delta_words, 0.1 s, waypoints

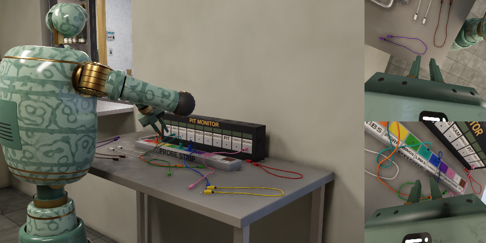R -84 356 1751, 49 81 33, 86 -51 -2, 23. L -512 228 2008, 25 96 -15, -52 0 -85, 23. Base. Camera 1311, 0 18 98, 100 0 0

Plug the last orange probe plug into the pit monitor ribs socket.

R right 17 down 1 near 27 tipaway 5 cw 16 tipleft 6 L away 1 ccw 1 B500500500
